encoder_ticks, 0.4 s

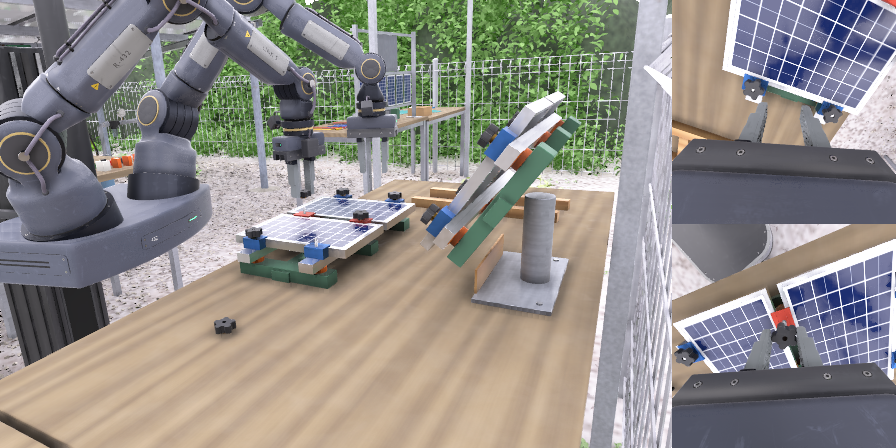R joints -36 59 15 82 -32 59 97, 403 149 125, 0 0 -100, 49 87 0, 31. L joints -14 42 -34 83 3 56 76, 534 292 148, 1 -1 -100, -100 1 -1, 41. Torso joints 578. Base. Camera 753 -857 362, -26 92 -29, 97 25 -5
1634,2724,2219,2980,1686,2720,3149,31,1884,2521,1664,2995,2081,2683,2917,41,578,0,0,2048

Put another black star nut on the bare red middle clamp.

1636,2749,2206,2989,1676,2684,3155,1,1884,2521,1664,2995,2081,2683,2917,41,578,0,0,2048
